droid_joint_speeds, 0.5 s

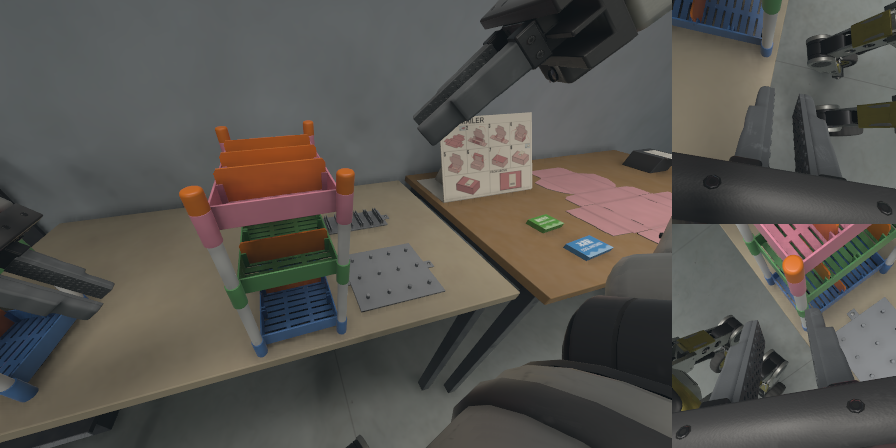R joints 135 84 -71 128 -47 92 13, 258 -228 422, 42 49 -76, 76 -65 0, 32. L joints 99 55 -81 112 126 -78 134, 368 110 266, -14 -56 -82, -97 25 -1, 16. Torso joints 343. Base. Head -30 37. Camera 115 -44 470, 69 -40 -61, -50 -86 0

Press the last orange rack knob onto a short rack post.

[0.02, 0.19, 0.09, -0.12, 0.10, 0.25, -0.17, 0.71, 0.00, 0.00, 0.00, 0.00, 0.00, 0.00, 0.00, 0.86, 0.000, 0.000, 0.000, 0.000, 0.00, 0.00]
